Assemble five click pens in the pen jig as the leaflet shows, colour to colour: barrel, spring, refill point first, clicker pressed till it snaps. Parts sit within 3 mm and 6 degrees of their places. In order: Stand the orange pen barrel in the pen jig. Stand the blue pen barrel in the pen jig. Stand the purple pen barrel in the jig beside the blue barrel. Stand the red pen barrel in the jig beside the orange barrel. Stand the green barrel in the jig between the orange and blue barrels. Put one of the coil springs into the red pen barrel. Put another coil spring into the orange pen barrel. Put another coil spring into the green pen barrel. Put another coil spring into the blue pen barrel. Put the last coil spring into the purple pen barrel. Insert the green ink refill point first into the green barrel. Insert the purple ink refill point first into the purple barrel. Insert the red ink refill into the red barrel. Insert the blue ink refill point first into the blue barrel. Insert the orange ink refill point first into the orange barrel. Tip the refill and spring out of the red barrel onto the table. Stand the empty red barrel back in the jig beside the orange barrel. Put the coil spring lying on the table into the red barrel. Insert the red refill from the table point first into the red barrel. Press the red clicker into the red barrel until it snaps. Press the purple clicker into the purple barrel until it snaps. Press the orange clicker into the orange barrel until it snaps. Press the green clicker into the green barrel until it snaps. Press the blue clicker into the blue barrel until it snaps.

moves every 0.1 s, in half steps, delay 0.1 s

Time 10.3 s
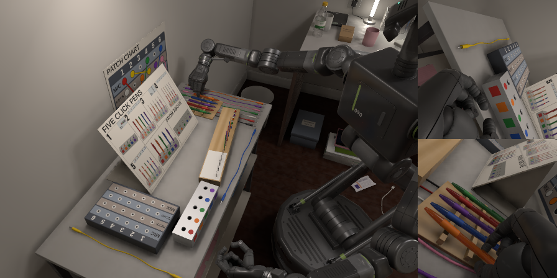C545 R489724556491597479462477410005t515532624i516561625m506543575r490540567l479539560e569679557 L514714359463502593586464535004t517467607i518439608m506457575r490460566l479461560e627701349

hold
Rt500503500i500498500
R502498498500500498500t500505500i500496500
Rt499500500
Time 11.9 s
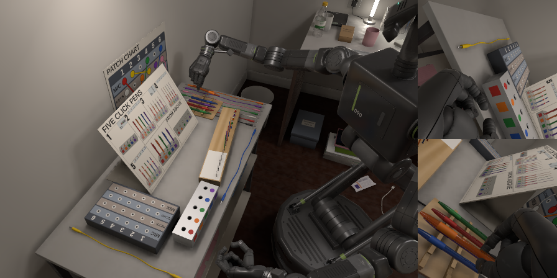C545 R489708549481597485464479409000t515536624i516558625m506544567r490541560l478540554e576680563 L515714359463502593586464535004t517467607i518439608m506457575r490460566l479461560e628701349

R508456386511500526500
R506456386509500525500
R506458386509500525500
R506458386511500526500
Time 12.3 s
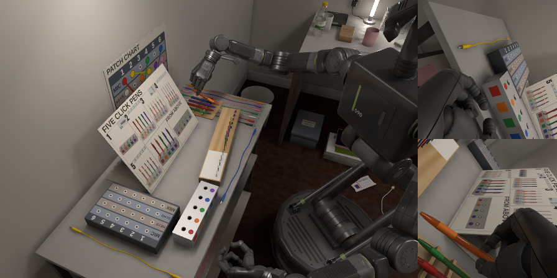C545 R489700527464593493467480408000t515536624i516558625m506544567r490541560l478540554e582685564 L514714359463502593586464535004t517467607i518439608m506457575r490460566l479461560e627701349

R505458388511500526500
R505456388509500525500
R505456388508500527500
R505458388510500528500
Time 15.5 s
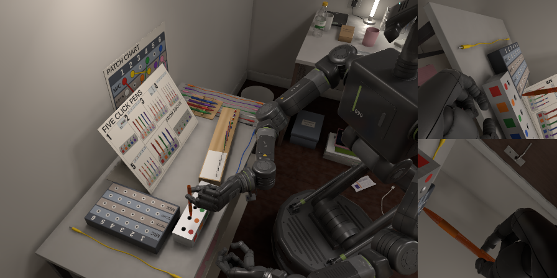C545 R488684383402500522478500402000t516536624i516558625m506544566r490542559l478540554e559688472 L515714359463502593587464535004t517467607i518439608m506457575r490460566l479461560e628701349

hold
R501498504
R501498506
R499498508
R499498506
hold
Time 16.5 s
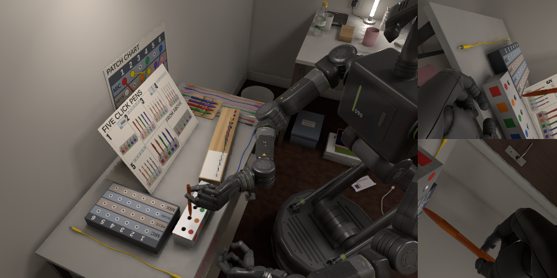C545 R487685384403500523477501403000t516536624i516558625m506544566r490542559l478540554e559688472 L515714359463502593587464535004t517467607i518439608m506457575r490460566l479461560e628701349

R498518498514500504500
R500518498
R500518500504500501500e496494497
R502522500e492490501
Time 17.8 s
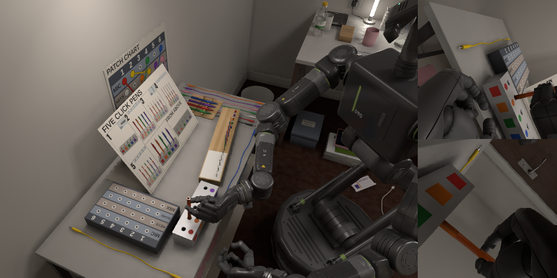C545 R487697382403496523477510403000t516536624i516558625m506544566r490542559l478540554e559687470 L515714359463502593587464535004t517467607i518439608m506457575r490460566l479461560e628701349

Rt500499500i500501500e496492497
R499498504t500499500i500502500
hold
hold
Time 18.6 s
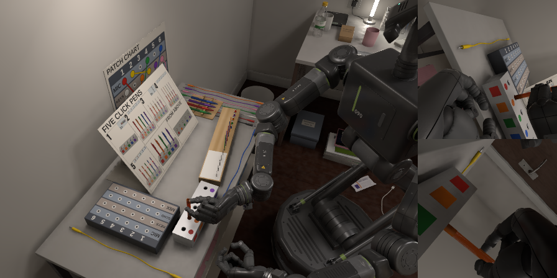C545 R487699383403496523477510403003t516534624i516560625m506544567r490542559l478540554e559686470 L515714359463502593587464535004t517467607i518439608m506457575r490460566l479461560e628701349

R541494526497500492500t499499500m500499503r499500503l501500503
R530494563492500485500m500500502
R519494595489500478500m500500502r500500502l500500502
R515494615485502474500l500500501e477516612
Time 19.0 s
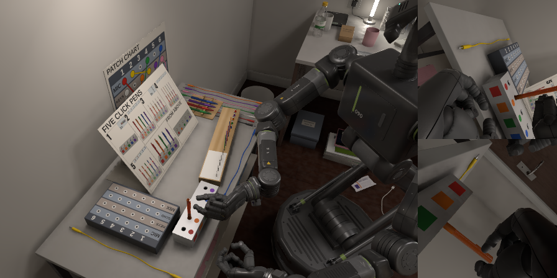C545 R493699385403500522478509403003t515533624i516561625m506543572r490542563l479539558e558690477 L515714359463502593587464535004t517467607i518439608m506457575r490460566l479461560e628701349

R513492623486502472500m500501502r500499501
R513492625486502472500r500499501
R513490623486502472500
R513492625486502470500
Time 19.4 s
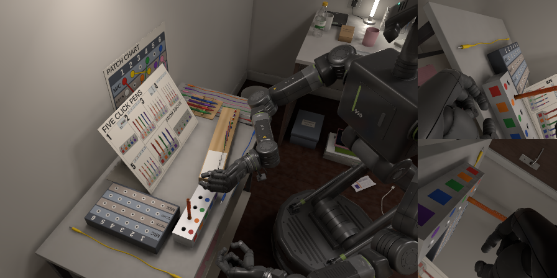C545 R497698410405522521479503402004t515533624i515561625m507543574r490541565l479539559e554692500 L515714359463502593587464535004t517467607i518439608m506457575r490460566l479461560e628701349

R511492625486502470500e506482622
R511492625486502470500e511472625
R511492625486502470500e521464626
R513492627484502470500e531458627
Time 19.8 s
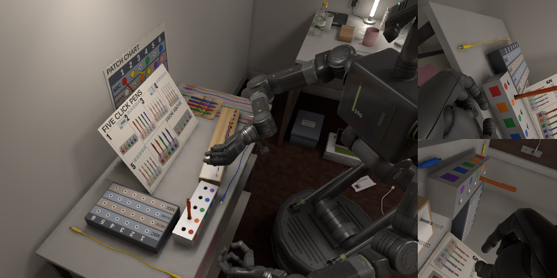C545 R499698431410540519479499402004t515533624i515561625m507544574r490541565l479539559e555690524 L515714359463502593587464535004t517467607i518439608m506457575r490460566l479461560e628701349

R513492627484502470500e539448628
R511494627486502470500e549436628
R509494624486502470500
R509496624486502470500
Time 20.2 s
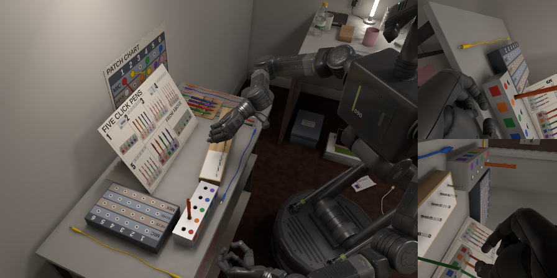C545 R503698458422561514477493403004t515533624i515561625m507544574r490541565l479539559e563680550 L515714359463502593586464535004t517467607i518439608m506457575r490460566l479461560e628701349

R505500624486500470500
R497502623486500470500
R488506619486502470500
R482512617486502470500
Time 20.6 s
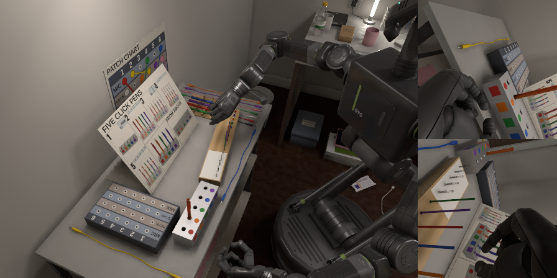C545 R504699482436576507475488404004t515533624i515561625m507544574r490541565l479539559e577662570 L515714359463502593587464535004t517467607i518439608m506457575r490460566l479461560e627701349

R477514610486502472500
R473514605485502474500
R471516605486500472500
R471518611486500472500
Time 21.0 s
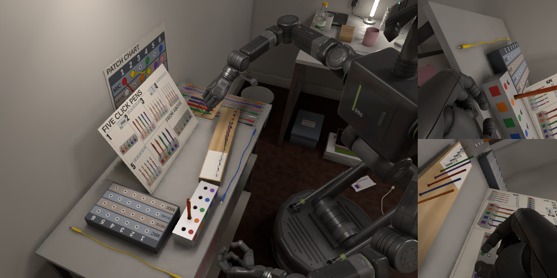C545 R500702505452587500471484406004t515533624i515561625m507544574r490541565l479539559e587651577 L514714359463502593587464535004t517467607i518439608m506457575r490460566l479461560e627701349

R470518615486500472500
R470518613486500472500
R470518613484500472500
R468518615484500472500
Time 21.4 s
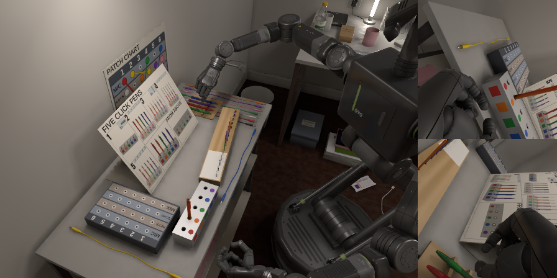C545 R494707527469595491467481408004t515533624i515561625m507544574r490541565l479539559e587651577 L514714359463502593586464535004t517467607i518439608m506457575r490460566l479461560e627701349

R471518607487500474500
R475520592491502477500
R483522562495502481500
R492526527497500490500
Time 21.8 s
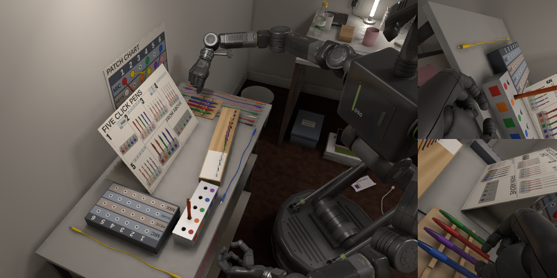C545 R489710546485597482464477409004t515533624i515561625m507544574r490541565l479539559e577661570 L514714359463503593586464535004t517467607i518439608m506457575r490460566l479461560e627701349

R497520508501500496500
R500510502
R502500500
hold
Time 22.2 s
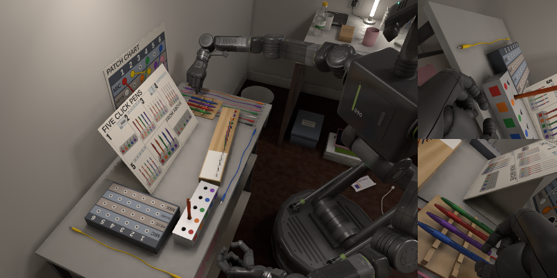C545 R488715552491597479462477410004t515533624i515561625m507544574r490541565l479539559e571665565 L514714359463502593586464535004t517467607i518439608m506457575r490460566l479461560e628701349

hold
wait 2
R503496496
R505496495
hold
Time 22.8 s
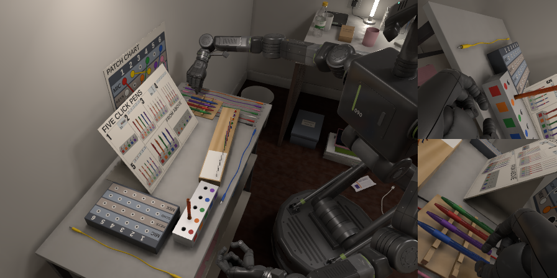C545 R488715552491598480462478410004t515533624i515561625m507544574r490541565l479539559e571665565 L514714359463502593586464535004t517467607i518439608m506457575r490460566l479461560e628701349

hold
hold
R495506493
R487514490500498500500
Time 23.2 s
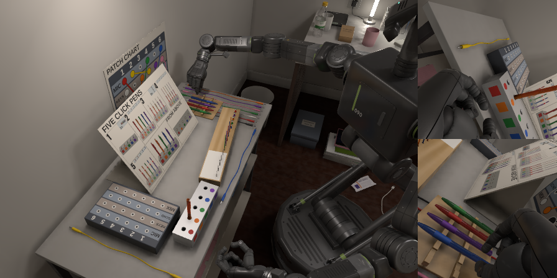C545 R488715551491598480462478410004t515533624i515561625m507544574r490541565l479539559e572665565 L514714359463502593587464535004t517467607i518439608m506457575r490460566l479461560e627701349

R489522488
R495524489
R499524492
R501520494
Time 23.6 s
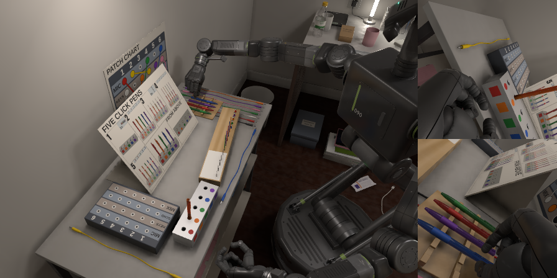C545 R486720549492598480463478410004t515533624i515561625m507544574r490541565l479539559e568667561 L514714359463502593586464535004t517467607i518439608m506457575r490460566l479461560e627701349

L502498498
R502502498
hold
hold
R502496498
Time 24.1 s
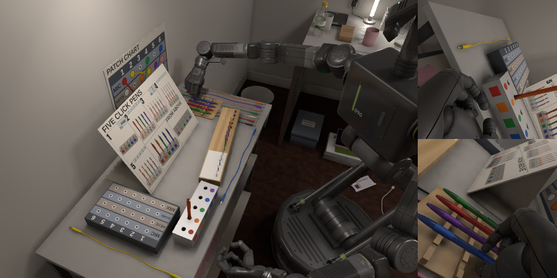C545 R485723549492598480463478410004t515533624i515561625m507544574r490541565l479539559e567669560 L514714359463502593586464535004t517467607i518439608m506457575r490460566l479461560e627700349

Rt500505500i500495500
R502498498498500502500
Rt500505500i501495500
Rt500502499
Rt501506498i501493498m500500498r500500498l500500498
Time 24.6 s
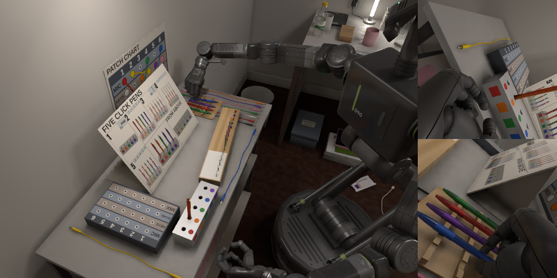C545 R485723549491597479463477410000t515536625i516558626m507544574r490541565l479539559e567669560 L514714359463502593586464535004t517467607i518439608m506457575r490460566l479461560e627700349

Rm500500497r500500497
R504490499t501507498i501492497m500500497r500500497l501500497e501490506
R504476499i501493498m500500497r500500497
R502464498m500500497r500500497l501501498
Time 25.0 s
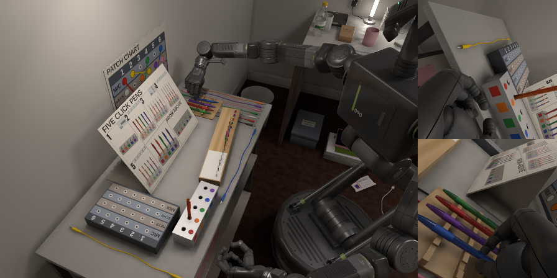C545 R486722549491597479463477410000t515536624i516556626m507544571r490541562l479539557e567668560 L514714359463502593586464535004t517467607i518439608m506457575r490460566l479461560e627701349

R502458498501500504500m500500497l500501498
R502446498505500509500
R506430497506502515500m500500498r500501499l500501499
R508414483509502521500
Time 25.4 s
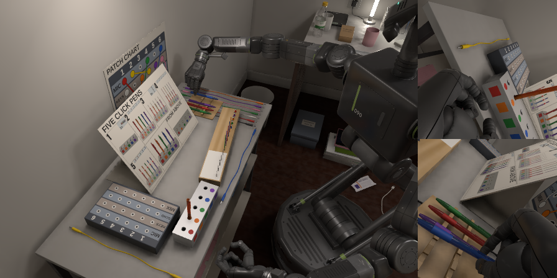C545 R485713549487597481464477410000t515536624i516557626m507544568r490541560l479540554e570665564 L514714359463502593586464535004t517467607i518439608m506457575r490460566l479461560e627701349

R512410457512502528500
R512418425514500532500
R514440397514500532500
R514458383514500532500
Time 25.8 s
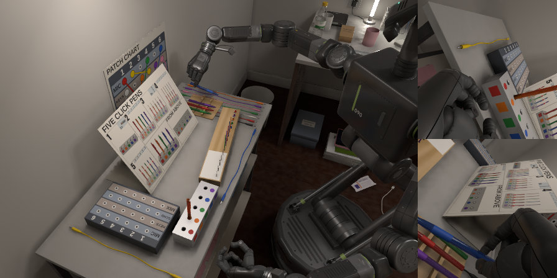C545 R486699542471595489466479408000t515536624i516556626m507544567r490541559l479541554e582655574 L515714359463502593587464535004t517467607i518439608m506457575r490460566l479461560e627701349

R515464379512500530500
R517464379512500530500
R517462379512500532500
R517464379512500532500
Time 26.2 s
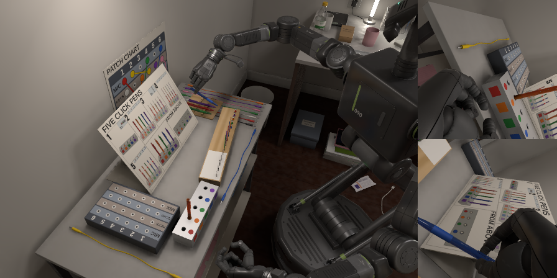C545 R488690516450587499470482406000t515536624i516556626m507544567r490541559l479541554e585652576 L514714359463502593587464535004t517467607i518439608m506457575r490460566l479461560e627701349

R515464379512500532500
R512464381512500532500e454536467
R512464381514500532500e443542456
R513468379514502532500e433546440
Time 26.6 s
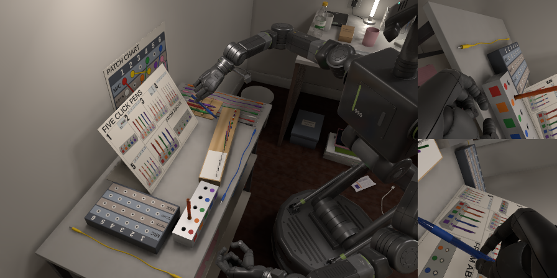C545 R489683492433574506474484405000t515536624i516556626m507544567r490541559l479541554e579657572 L514714359463502593586464535004t517467607i518439608m506457575r490460566l479461560e627701349

R513474379514502532500
R513482379514502532500
R513490377514502532500
R513498375514502532500
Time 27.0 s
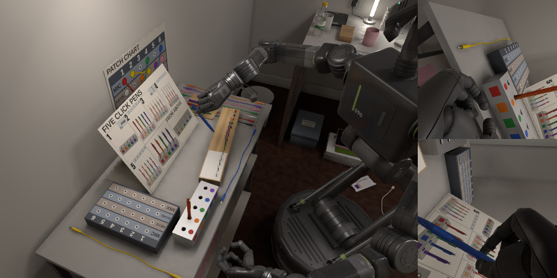C545 R491679472421560512476488404000t515536624i516556626m507544567r490541559l479541554e565667558 L514714359463502593586464535004t517467607i518439608m506457575r490460566l479461560e627700349

R513502377512500532500
R513504377514500532500
R513504377514500532500
R513506377514502532500e472534377
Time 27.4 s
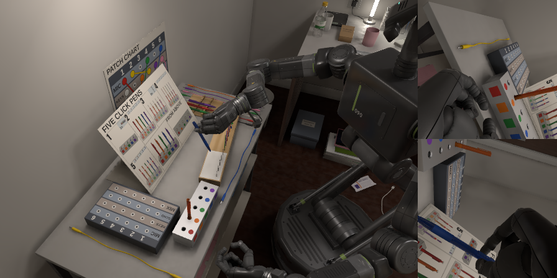C545 R492679447410541517478491403000t515536624i516557626m507544567r490541559l479541554e555679536 L514714359463502593586464535004t517467607i518439608m506457575r490460566l479461560e627701349

R513506379514502532500
R513506379514500530500
R511506378512500530500
R511510388512500528500
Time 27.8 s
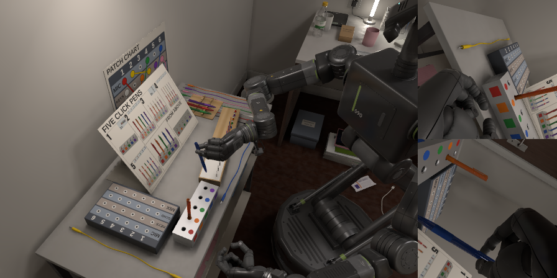C545 R494680422404519521478497403000t515536624i516557626m507544567r490541559l479541554e550685512 L514714359463502593586464535004t517467607i518439608m506457575r490460566l479461560e628701349

R509516406511500526500
R507522434508498517500
R503528466503498508500e508506471
R501524492
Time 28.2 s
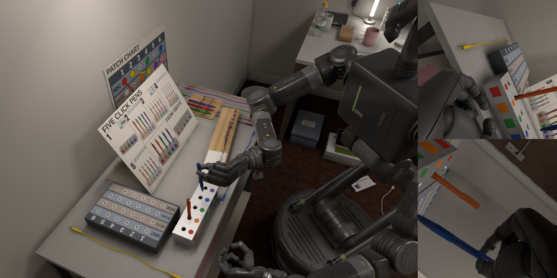C545 R495683402403501522478500403000t515536624i516557626m507544567r490541559l479541554e552688493 L514714359463502593587464535004t517467607i518439608m506457575r490460566l479461560e628701349

R500512502500500502500
hold
hold
hold
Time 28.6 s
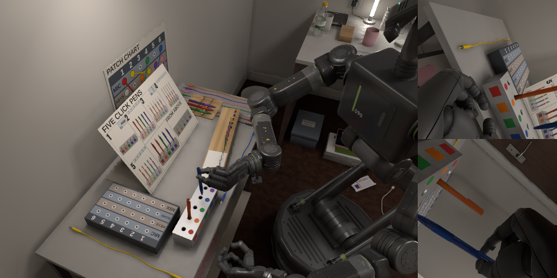C545 R495686401403500522478500403000t515536624i516557626m507544567r490541559l479541554e553689492 L514714359463502593587464535004t517467607i518439608m506457575r490460566l479461560e628701349

hold
hold
R499498506
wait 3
R504504503499500504500
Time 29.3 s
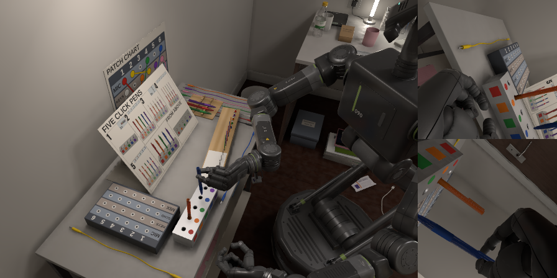C545 R495686402402500522478500402000t515536624i516557626m507544567r490541559l479541554e553689492 L514714359463502593587464535004t517467607i518439608m506457575r490460566l479461560e628701349

R506510503497500510500
R506514503496500512500
R504512503497500510500
R502514502
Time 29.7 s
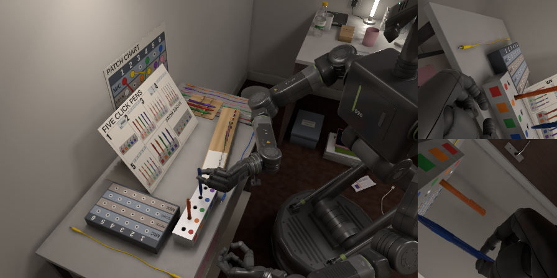C545 R495687402403495522478498403000t515536624i516557626m507544567r490541559l479541554e554691492 L514714359463502593587464535004t517467607i518439608m506457575r490460566l479461560e628701349

R502516502
R502522502
R502528502
R502530502
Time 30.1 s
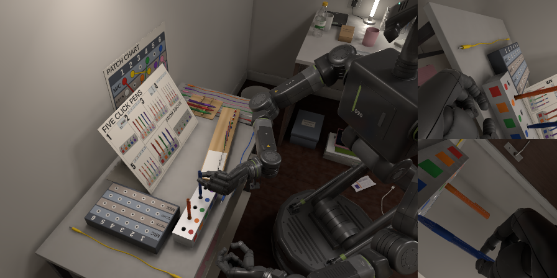C545 R495691402403493522478497403000t515536624i516557626m507544567r490541559l479541554e555693492 L514714359463502593587464535004t517467607i518439608m506457575r490460566l479461560e628701349

R500526502
R500516502
hold
hold
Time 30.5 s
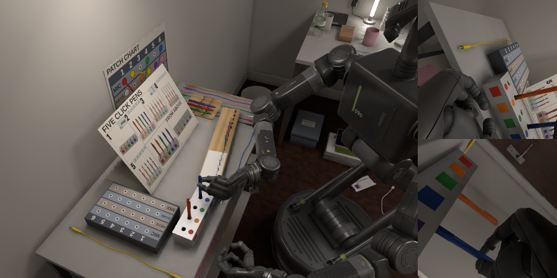C545 R495697402403493522478497403000t515536624i516557626m507544567r490541559l479541554e557695492 L514714359463502593587464535004t517467607i518439608m506457575r490460566l479461560e628701349

hold
R502502502t501503499i501497499
R502506502t499500500i500499500
R502506502t500499500i500501500
Rt500498500i500502500
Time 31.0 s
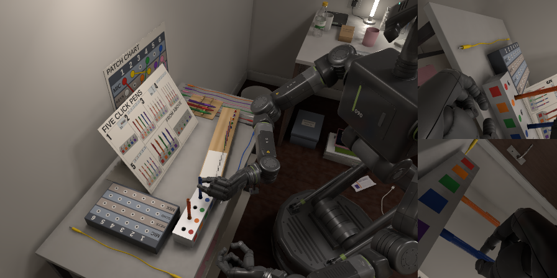C545 R495698402403493522478497403000t515535624i516557626m507544567r490541559l479541554e557695492 L514714359463502593587464535004t517467607i518439608m506457575r490460566l479461560e628701349

Rt500498500
Rt500497500i499503500
Rt500498500i499504500m500500502r500500501l500499501
R504496503t501500500i499503500r500499503l500498503
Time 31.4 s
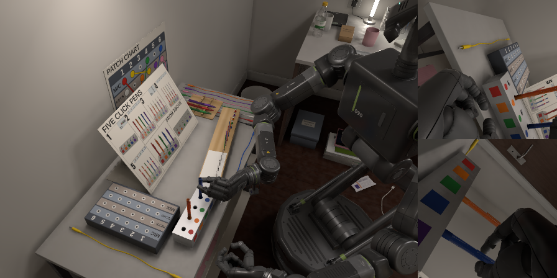C545 R495698402403493522478497403005t515532625i516560626m507544567r490541559l479541554e557695492 L514714359463502593587464535004t517467607i518439608m506457575r490460566l479461560e628701349

R520496499t500501500m500501503r500499505l500499504
R538498501500500498500i500500499m500501503l501499504
R539496527497498492500m500500502l500500502e500506528
R528494562492498483500m499500502r500500502l500500501e493502564
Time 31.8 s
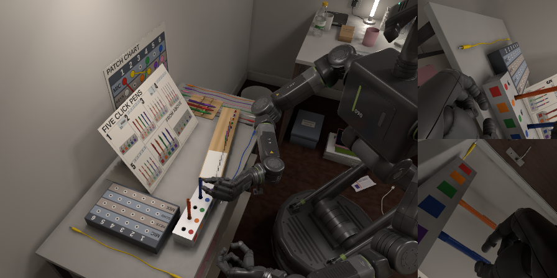C545 R500698402403495522478497402005t515533625i515561625m507545571r490540564l479539559e558696492 L514714359463502593587464535004t517467607i518439608m506457575r490460566l479461560e628701349

R513492597487498474500m499500502l500500501e491498596
R509492614484498468500e497494613
R507490624485498466500e501484623
R507492626485500466500m500499501e507474626
